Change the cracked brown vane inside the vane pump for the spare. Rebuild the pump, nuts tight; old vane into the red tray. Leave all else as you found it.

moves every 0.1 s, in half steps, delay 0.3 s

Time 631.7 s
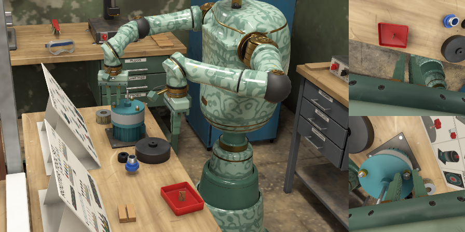C527 R448713688500600500401500488023e468658757 L508694598500600500467500594010e577644580

R500500500500396500500
R500498500500396500500
R502498501500396500500
R502498501500396500500
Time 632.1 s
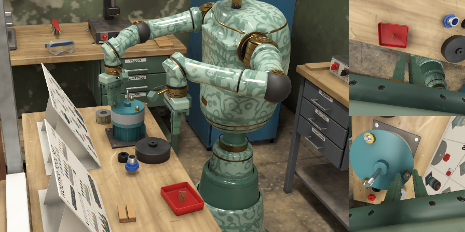C527 R448713688500600500441500420023e469663757 L508694598500600500467500594010e577644580

R502500499498394501500
R500500500498396501500
R501500502501396502500
R500500500500396500500
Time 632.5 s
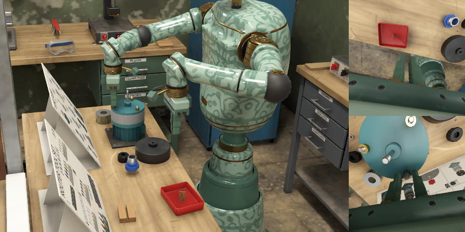C527 R448713688501600500517500401023e470667756 L508694598500600500467500594010e577644580

R500500500500396500500e510524491
R500498500500402500500
R502500501500440500500
R501500502
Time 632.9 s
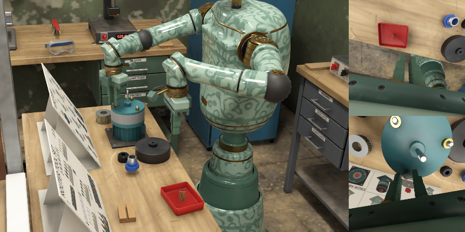C527 R448713688501600500582499443023e472671755 L508694598500600500467500594010e577644580

R501500502500498500500
hold
R500498500500500500477
hold
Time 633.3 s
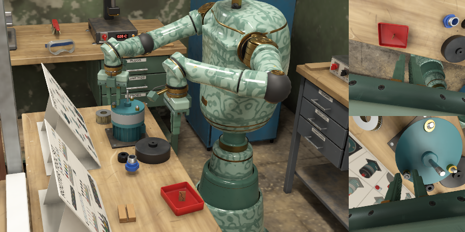C527 R448714688501600500599499487023e473674754 L508694598500600500467500594010e577644580

hold
hold
R500500500500508500500
R500500500500546500500
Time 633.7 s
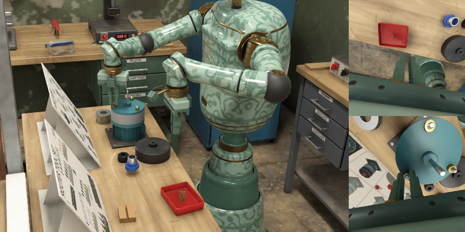C527 R448713688501600500599499487012e473674754 L508694598500600500467500594010e577644580

R500500500500584500500
R500500500501600502500
R500500500501604502500
R500500500500606500500
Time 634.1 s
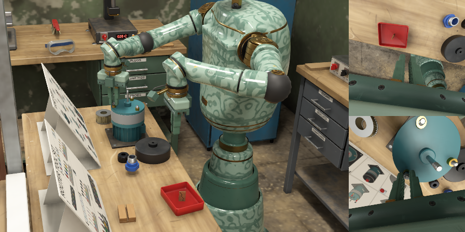C527 R448713688501600500593499464012e472673754 L508693598500600500467500594010e577644580

R500500500500604500500
R500500500500604500500e497486503
R500500500500604500500
R500500500500604500500
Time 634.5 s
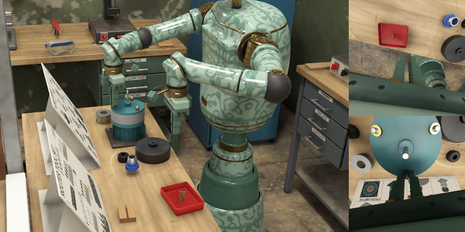C527 R448713688500600500539500408012e471668756 L508694598500600500467500594010e577644580

R500500500502606499500
R500500500502606499500
R500500500500604500500
R500500500501604502500
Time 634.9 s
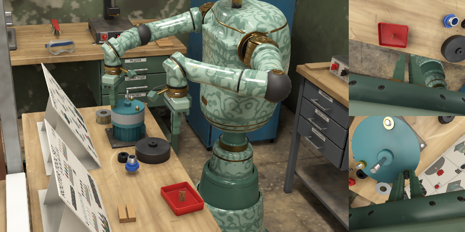C527 R448713688500600500461500408012e470665757 L508694598500600500467500594010e577644580

R500500500501606502500
R500500500500606500500
R500500500500604500500
R500500500500604500500
